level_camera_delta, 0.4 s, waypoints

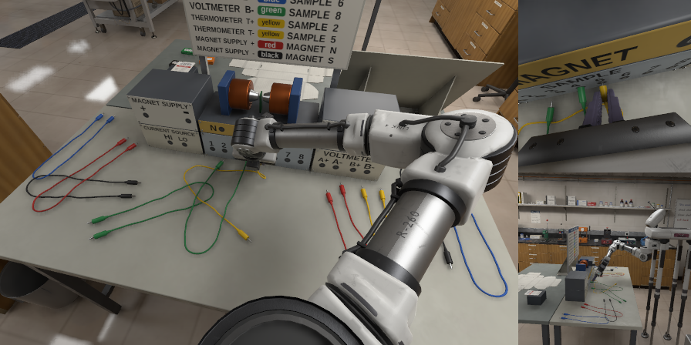R 2 549 531, 11 86 50, 98 -1 -21, 11. Base. Head 12 49. Camera 595, 0 75 66, 100 0 0

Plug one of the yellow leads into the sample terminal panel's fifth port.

R503500515501500500489 B500500500 E501499
